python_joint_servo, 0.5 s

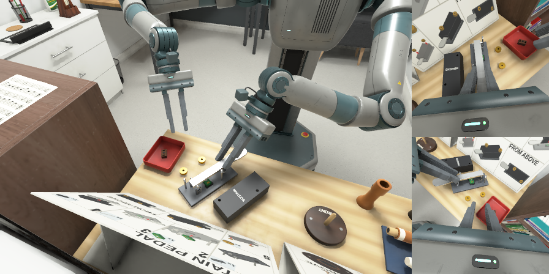R joints 66 77 -72 124 -112 54 25, 588 -363 113, 54 27 -80, 44 -90 0, 29. L joints 58 -1 -66 93 -148 82 38, 649 -210 69, 49 -40 -78, -63 -78 1, 23. Torso joints 600. Base. Camera 1035 -146 590, -65 -19 -73, -25 97 -3
right.servo_j([1.155, 1.347, -1.253, 2.168, -1.959, 0.946, 0.436])
right.gripper.move(0.029)
left.servo_j([1.007, -0.014, -1.144, 1.632, -2.589, 1.429, 0.660])
left.gripper.move(0.023)
torso.move(0.600)
base.move(0.000, 0.000, 0.000)

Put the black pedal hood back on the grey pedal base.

right.servo_j([1.154, 1.349, -1.253, 2.168, -1.958, 0.944, 0.434])
left.servo_j([0.996, -0.010, -1.151, 1.628, -2.599, 1.414, 0.659])
left.gripper.move(0.000)
base.move(0.000, 0.000, -0.001)
